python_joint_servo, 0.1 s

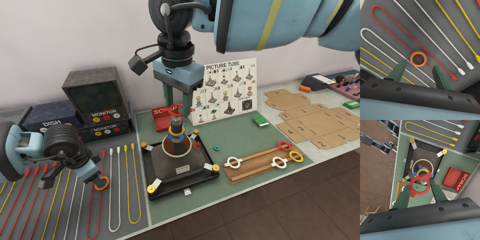R joints 144 9 -101 83 -62 88 -66, 486 5 320, -1 0 -100, 68 74 -1, 51. L joints 114 63 -108 121 -102 74 17, 413 300 60, 0 1 -100, 67 74 0, 67. Torso joints 407. Base. Head 0 44. Camera 196 0 555, 72 0 -70, -1 -100 0
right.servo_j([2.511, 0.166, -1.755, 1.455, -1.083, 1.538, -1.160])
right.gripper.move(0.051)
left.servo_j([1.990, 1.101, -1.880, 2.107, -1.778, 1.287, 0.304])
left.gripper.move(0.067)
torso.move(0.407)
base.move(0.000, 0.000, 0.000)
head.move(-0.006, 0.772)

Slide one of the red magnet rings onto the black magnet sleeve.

right.servo_j([2.492, 0.131, -1.765, 1.435, -1.103, 1.516, -1.138])
right.gripper.move(0.039)
left.servo_j([1.990, 1.101, -1.880, 2.108, -1.778, 1.287, 0.305])
